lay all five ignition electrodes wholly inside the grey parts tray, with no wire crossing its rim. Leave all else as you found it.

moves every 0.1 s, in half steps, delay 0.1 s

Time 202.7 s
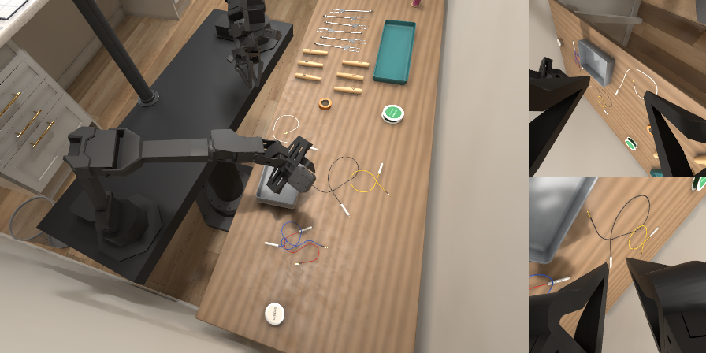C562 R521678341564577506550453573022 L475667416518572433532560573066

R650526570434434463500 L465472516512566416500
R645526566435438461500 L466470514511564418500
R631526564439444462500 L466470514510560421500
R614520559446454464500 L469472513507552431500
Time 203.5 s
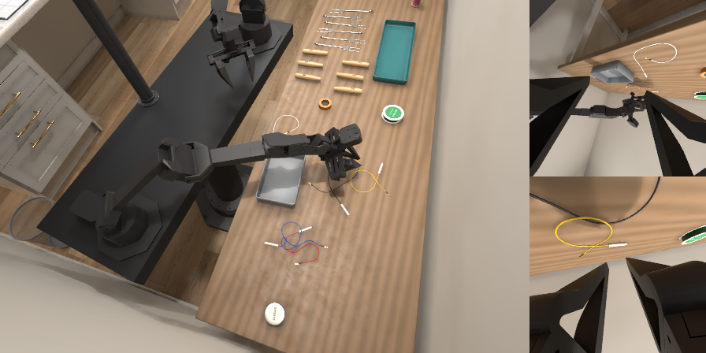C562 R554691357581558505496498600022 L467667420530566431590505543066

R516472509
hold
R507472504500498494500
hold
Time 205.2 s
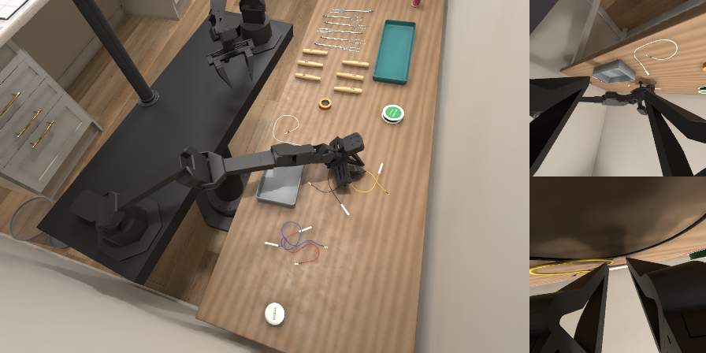C562 R559704358583556505494500600022 L466667420530566431591503542066

hold
hold
R501486496501500498478
hold
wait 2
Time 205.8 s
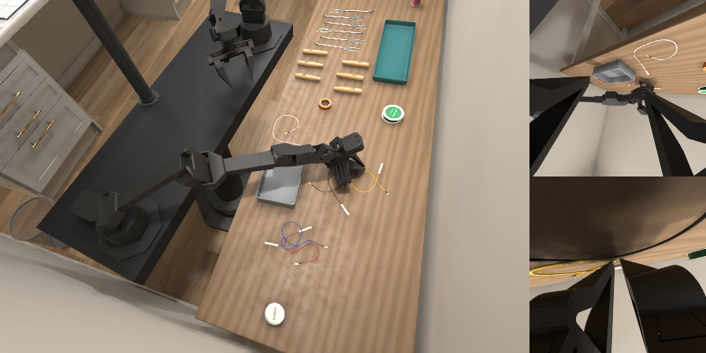C562 R559704358583555506494499600000 L466667420530566431591503542066

hold
hold
hold
hold
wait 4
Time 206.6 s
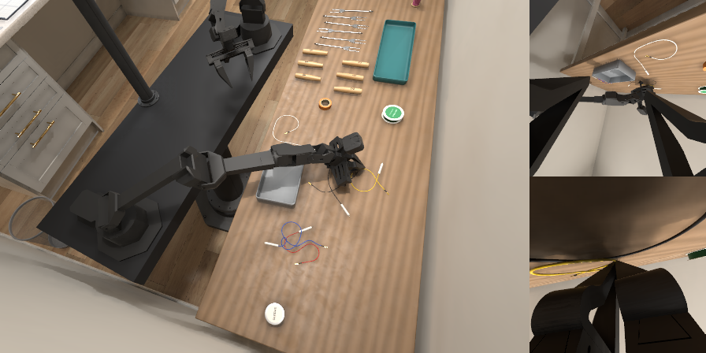C562 R559704358583555506494499600000 L466667420530566431591503542066

hold
hold
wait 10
R504444495500502492500
R506400495502502488500
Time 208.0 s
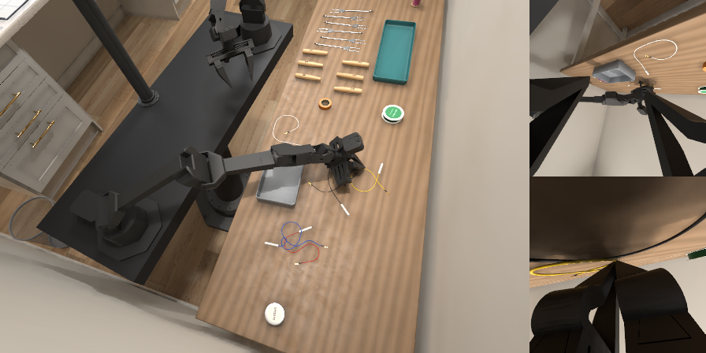C562 R559704358583555506494499600000 L466667420530566431591503542066

R504362495503500484500
R504322495504500480500
R504280495506498475500
R502258492507498471500
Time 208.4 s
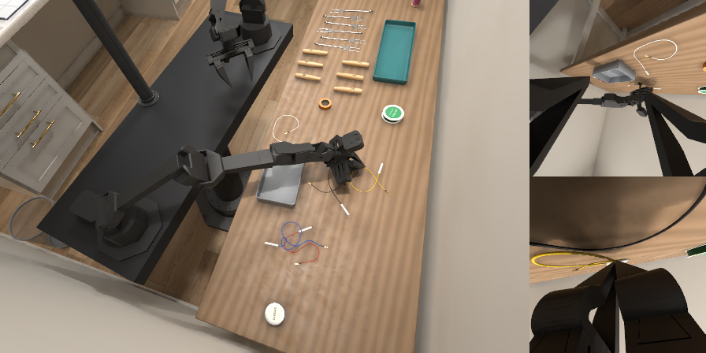C562 R558696358584554505494500600000 L466667420530566431591503542066

R494246492506498466500
R488236492507496464500
R485236493508496463500
R483240493508494463500
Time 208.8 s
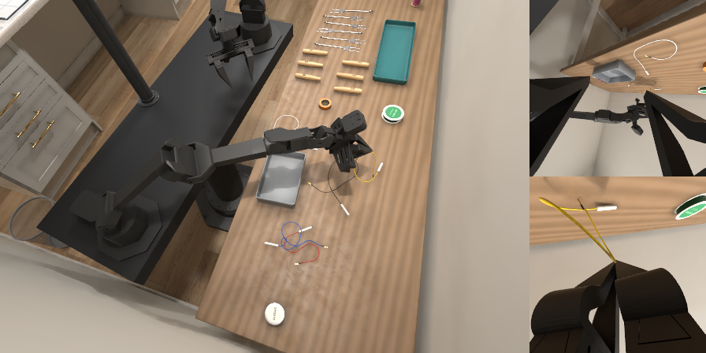C562 R558670357589544508492499600000 L466667420530566431591503542066

R483248493508494461500
R482254492508494461500
R480278491508494463500
R480310490506494468500
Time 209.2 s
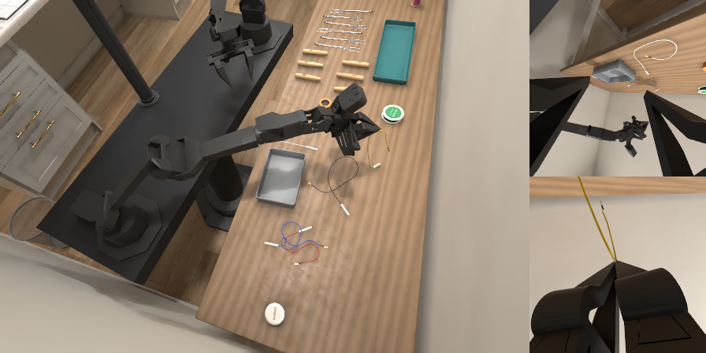C562 R558647357594533512488498599000 L466667420530566431591503542066

R478342489502492473500
R476366488500492481500
R468392488499492489500
R457410489499492497500
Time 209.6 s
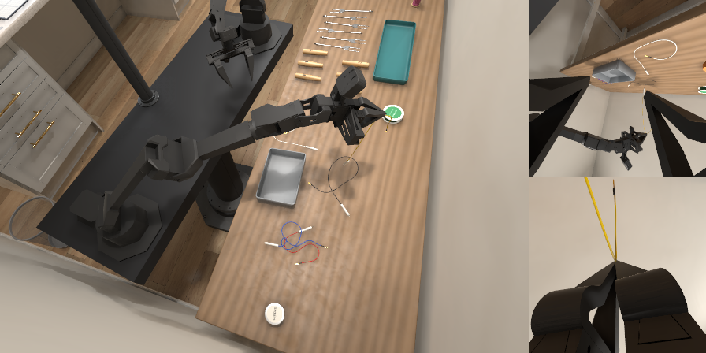C562 R557636357595527516483500599000 L466667420530566431591503542066

R439420487497492503500
R421430486496492507500
R402434484494490511500
R386434481496490511500
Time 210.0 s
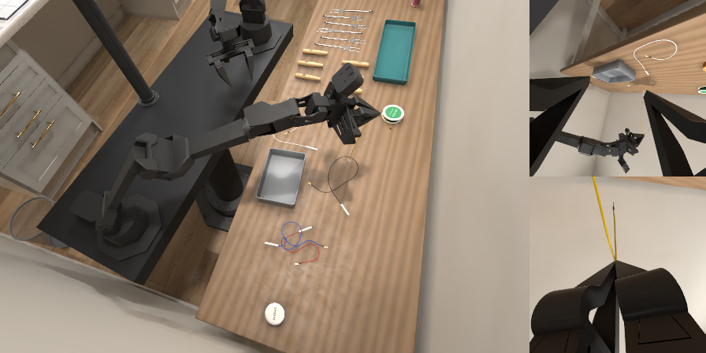C562 R551636356592535519479502598000 L466667420530566431591503542066

R373436477496490513500
R359440475496490511500
R348444475496490511500
R342448476499492510500
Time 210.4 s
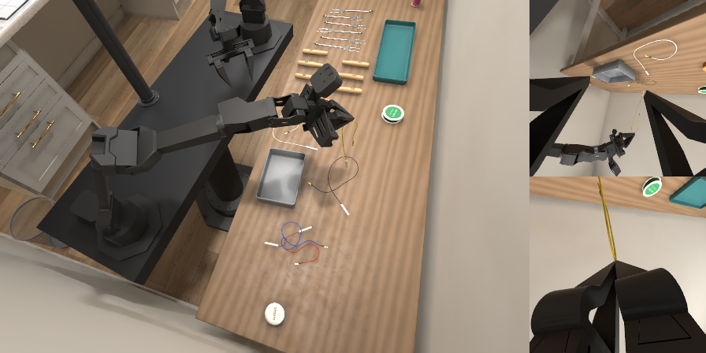C562 R534636354585547523472503596000 L466667420530566431591503542066

R346454477500492508500
R354458477501494504500
R371462478499494502500
R386464481500496500500
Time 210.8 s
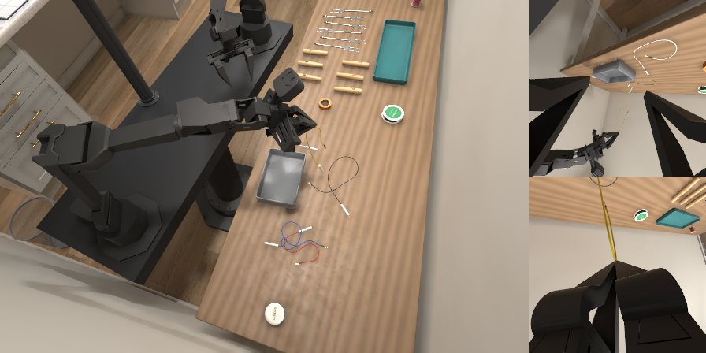C562 R512636351580555526468502595000 L466667420530566431591503542066

R407466483501496498500
R423468484
R442468486
R457466489
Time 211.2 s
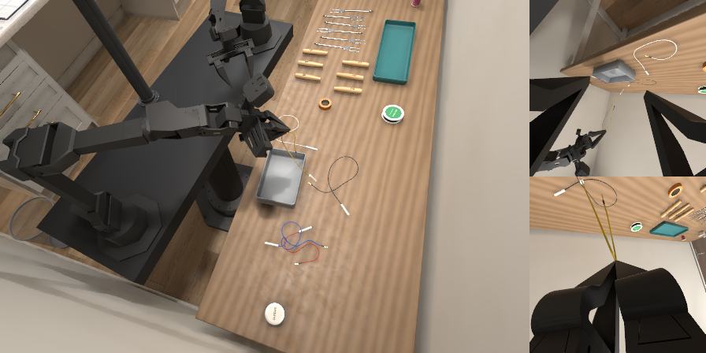C562 R500637349577557527466502594000 L466667420530566431591503542066

R471466493
R481464494502500492500
hold
R489464496
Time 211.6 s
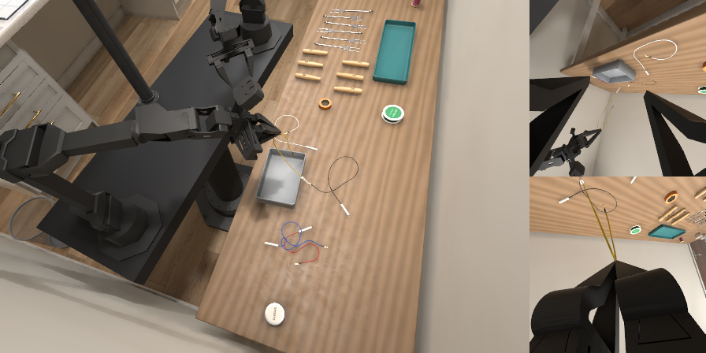C562 R496637349577558528466501594000 L466667420530566431591503542066

hold
hold
hold
hold
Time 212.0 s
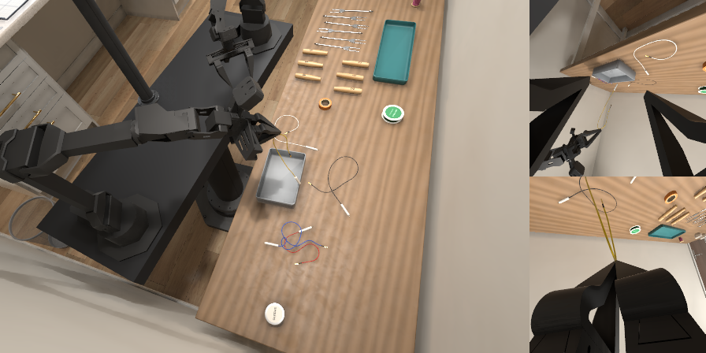C562 R496637348577558528466501594000 L466667420530566431591503542066

hold
hold
hold
hold
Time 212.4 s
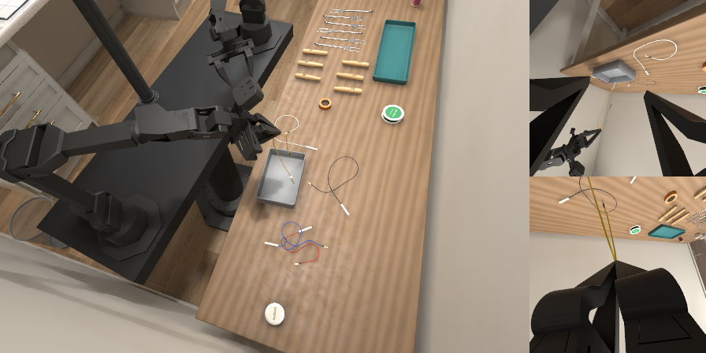C562 R496637348577558528466501594000 L466667420530566431591503542066

hold
hold
hold
hold
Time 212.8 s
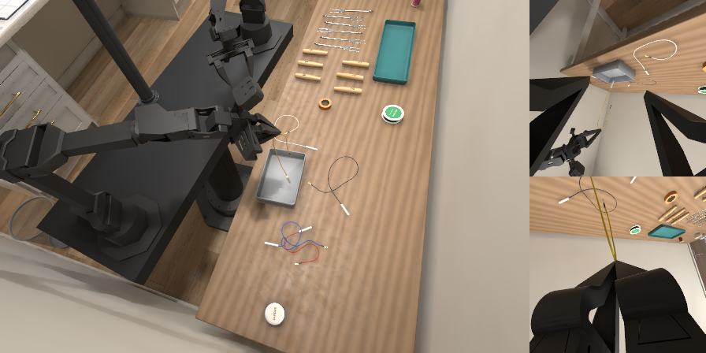C562 R496637348577558528466501594000 L466667420530566431591503542066

hold
hold
hold
hold
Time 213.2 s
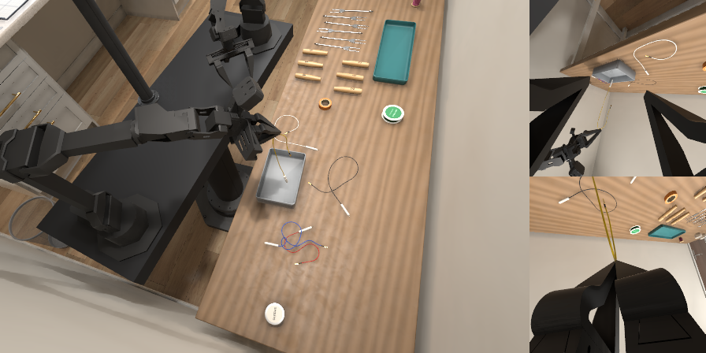C562 R496637348577558528466501594000 L466667420530566431591503542066

hold
hold
hold
hold
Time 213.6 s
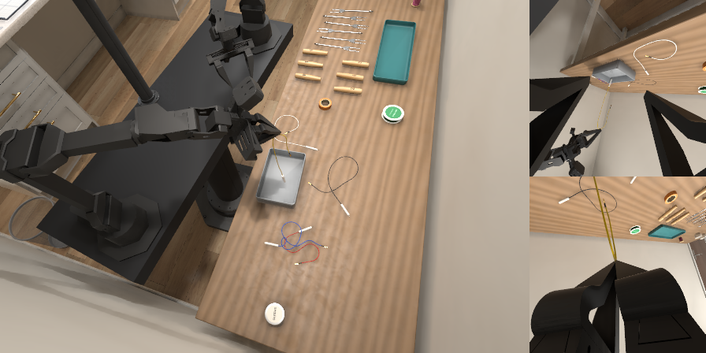C562 R496637348577558528466501594000 L466667420530566431591503542066

hold
hold
hold
hold
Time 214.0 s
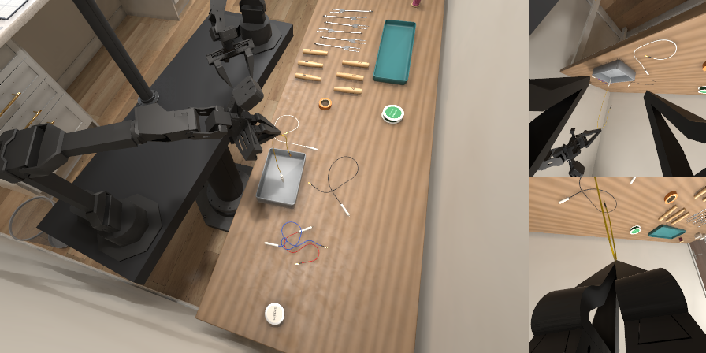C562 R496637348577558528466501594000 L466667420530566431591503542066

hold
hold
hold
hold
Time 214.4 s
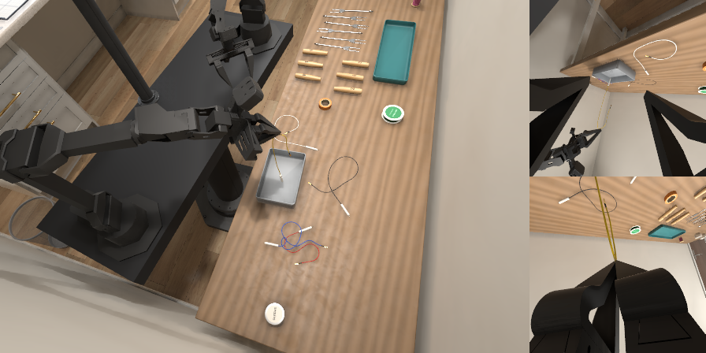C562 R496637348577558528466501594000 L466667420530566431591503542066

hold
hold
hold
R508482488501500496500
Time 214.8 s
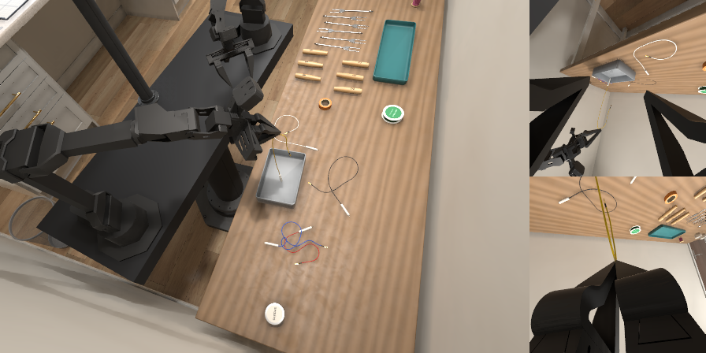C562 R496637348577558528466501594000 L466667420530566431591503542066

R524502478502500501500
R538522459500498506500
R542544446498494512500
R528560438495492515500
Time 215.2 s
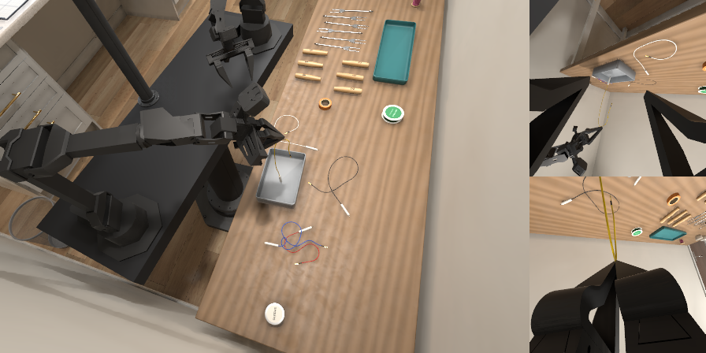C562 R500641344574561528464501593000 L466667420530566431591503542066

R505568437495492515500
R480556450496492511500
R458546468496492507500
R448550492496492505500
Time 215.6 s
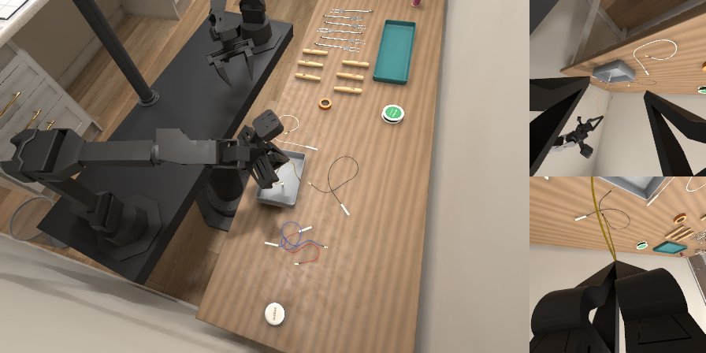C562 R499653336567568530459501591000 L466667420530566431591503542066

R441550513497490501500
R445548527498490499500
R454554540498490499500
R467568551497492503500
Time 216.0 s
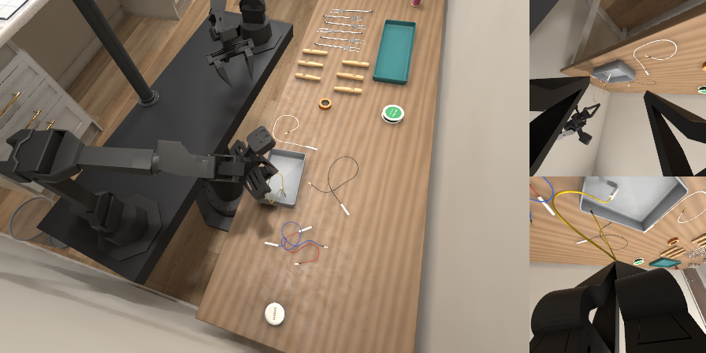C562 R491666338562572532454500589000 L466667420530566431591503542066

R481578559498492506500
R504578568496490505500
R525576575496490505500
R542570580497488503500
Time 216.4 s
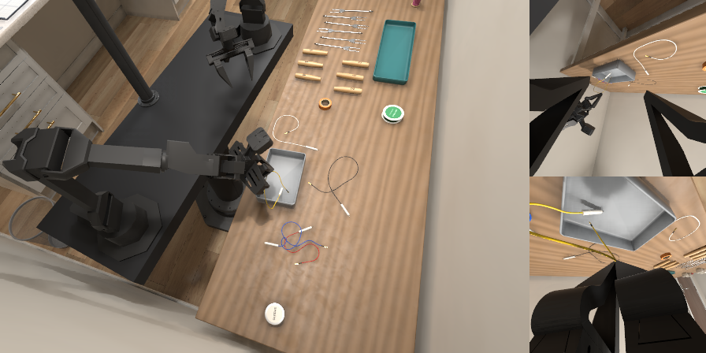C562 R490679348557575533449500586000 L466667420530566431591503542066

R556562583497488501500
R563562579497488503500
R566564571497486503500
R562560557497488503500
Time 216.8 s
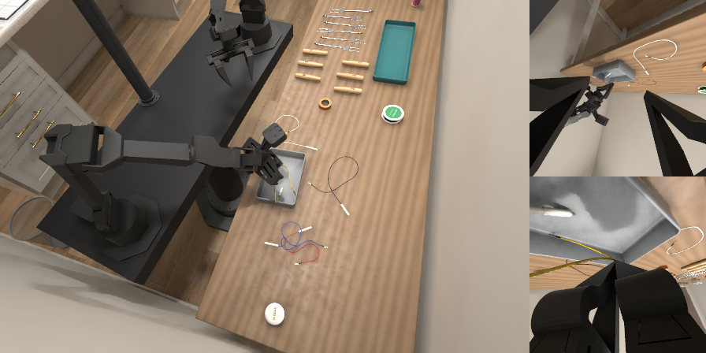C562 R498690359552578536444500583000 L466667420530566431591503542066

R556554543495488503500
R543540530496490501500
R531524520497492501500
R521508513
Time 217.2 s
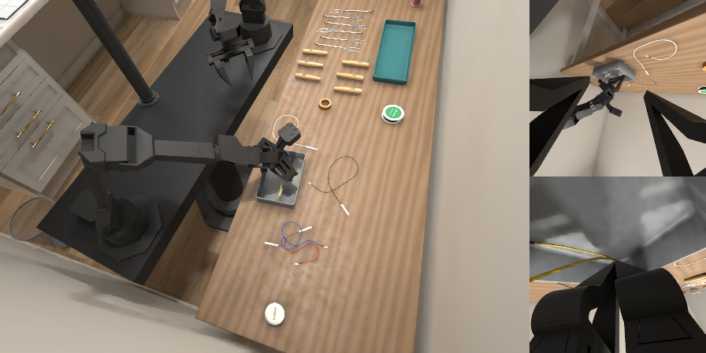C562 R504700364548580536440500580000 L466667420530566431591503542066

hold
hold
hold
hold
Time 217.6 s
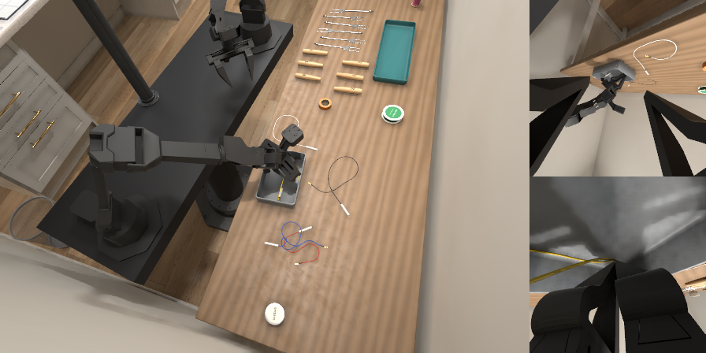C562 R505701365547581536439500579000 L466667420530566431591503542066

hold
hold
hold
hold
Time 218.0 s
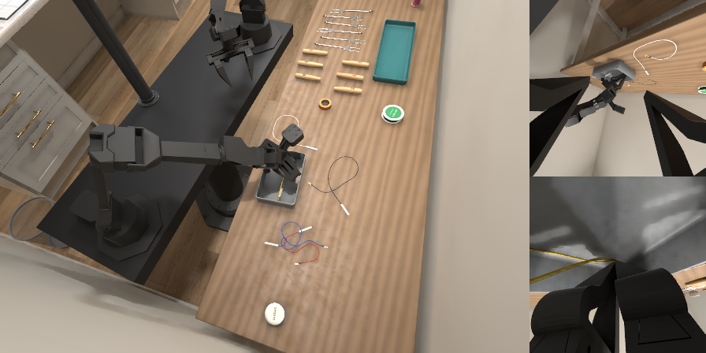C562 R505701365547581536439500579000 L466667420530566431591503542066

hold
hold
hold
hold
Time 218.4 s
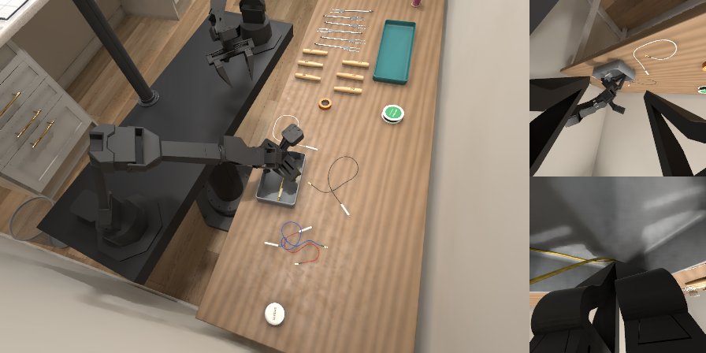C562 R505701365547581536439500579000 L466667420530566431591503542066

hold
hold
hold
hold
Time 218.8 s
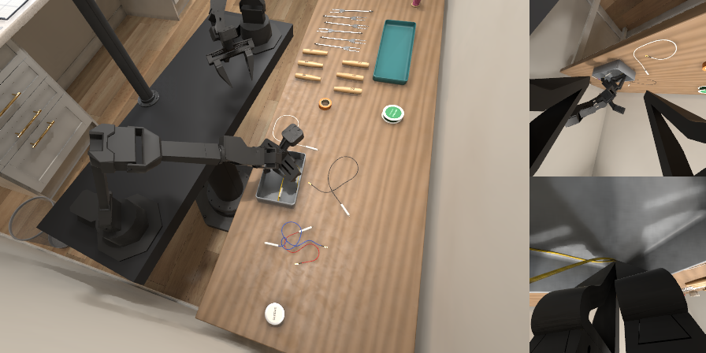C562 R505701365547581536439500579000 L466667420530566431591503542066

hold
hold
hold
hold
hold
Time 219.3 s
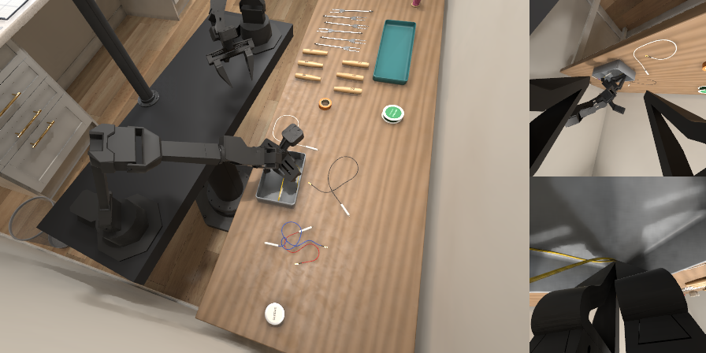C562 R505701365547581536439500579000 L466667420530566431591503542066

hold
hold
hold
hold
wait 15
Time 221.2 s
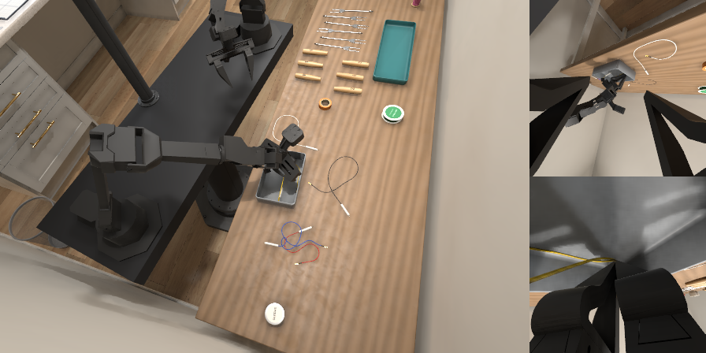C562 R505701365547580537439500579000 L466667420530565431591503542066

hold
hold
hold
hold
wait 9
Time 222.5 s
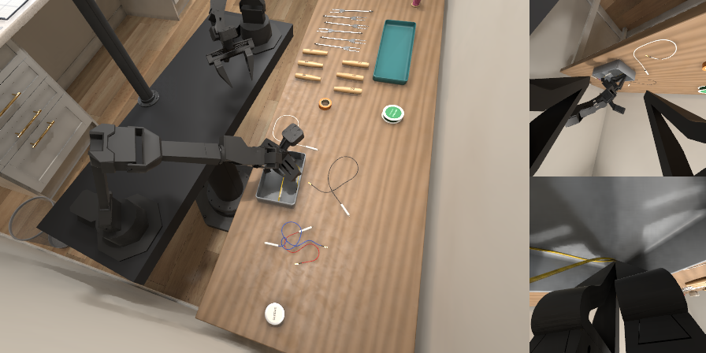C562 R505701365547580537439500579000 L466667420530565431591503542066

hold
hold
hold
hold
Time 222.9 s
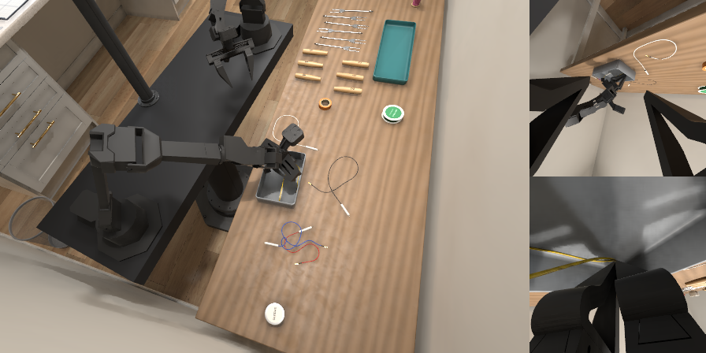C562 R505701365547580537439500579000 L466667420530565431591503542066

hold
hold
hold
hold
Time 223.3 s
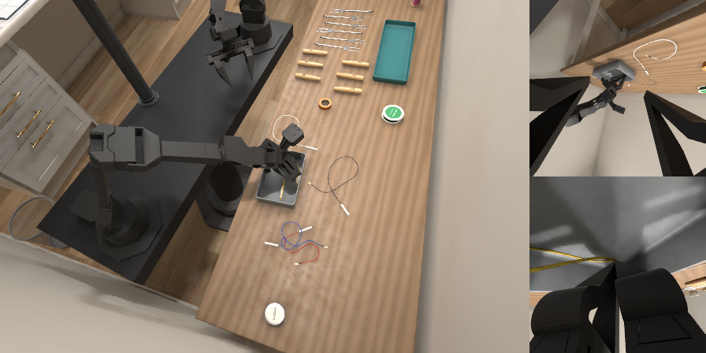C562 R505701365547580537439500579000 L466667420530565431591503542066

R494468505500500492500
R482456509501498490500
R466452514
R460440521502498488500
R466442521502498488500
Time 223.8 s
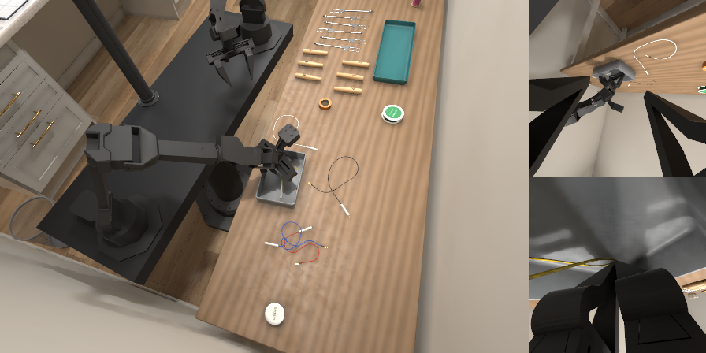C562 R500701366546581536438500579000 L466667420530565431591503542066

R478450516
R493454510
hold
hold
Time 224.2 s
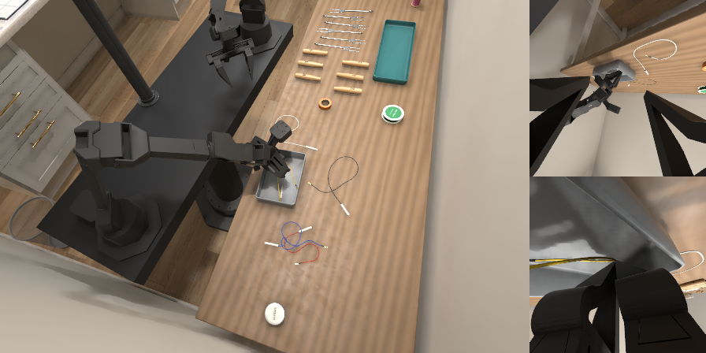C562 R497701367547581536438501578000 L466667420530565431591503542066

hold
hold
hold
hold
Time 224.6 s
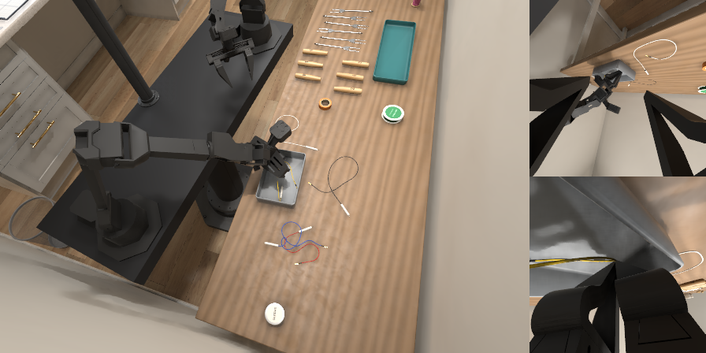C562 R497701367547581536438501578000 L466667420530565431591503542066

hold
hold
R505454504503500490526
hold
